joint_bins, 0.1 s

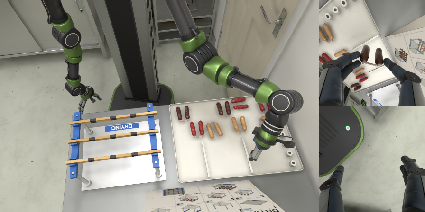R joints 38 -4 28 -1 -54 -1, 146 -272 483, 14 -10 -99, 81 -57 17, 126, tips 0 -75 146, 12 74 147, -12 74 147. L joints 51 30 79 38 -94 116, 495 628 964, -1 -1 -100, 94 -35 0, 52, tips 0 35 146, 12 -34 147, -12 -33 147. Torso joints 677. Base. Camera 845 383 1820, -48 -13 -87, -16 98 -6

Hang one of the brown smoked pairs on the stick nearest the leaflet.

128 128 128 128 128 128 255 128 128 128 128 128 128 128 128 128 124 129 130 134 113 113 101 128 128 128 128 128 128 128 128 128 128 128 128 128
